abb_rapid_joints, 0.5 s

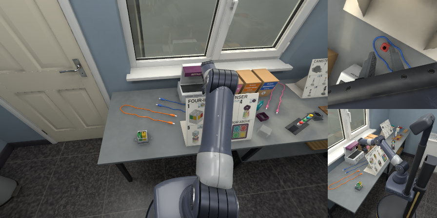R joints 16 66 41 -18 83 123, 619 -228 145, -23 -26 -94, -71 70 -1, 30. Torso joints 531. Base. Head -6 49. Camera 19 145 774, 66 -7 -75, -10 -99 0
MoveAbsJ [15.6,66.0,40.8,-18.2,82.9,123.1], vmax, fine, tool0;
g_MoveTo 30.4;
Set_torso [531.0];
Set_base [0.0,0.0,0.0];
Set_head [-5.8,48.7];

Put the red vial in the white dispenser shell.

MoveAbsJ [16.5,69.5,42.7,-17.8,78.7,126.3], vmax, fine, tool0;
Set_base [0.1,0.0,0.0];
